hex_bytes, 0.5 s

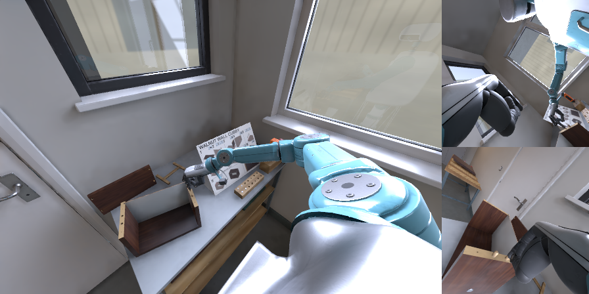R -135 520 412, -30 95 -6, -95 -30 4, 0, tips 21 44 80, 18 46 124, 6 44 74. L -339 299 31, 39 51 77, -36 85 -38, 0, tips 21 -44 80, 17 -48 124, 6 -44 74. Base. Head -44 37. Camera 1492, 0 59 81, 100 0 0

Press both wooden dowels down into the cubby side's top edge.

82185F6A0800800800FFF8008008007EF8267FE800800800800800800800800800FFF800800800800800800800800800800800800800800
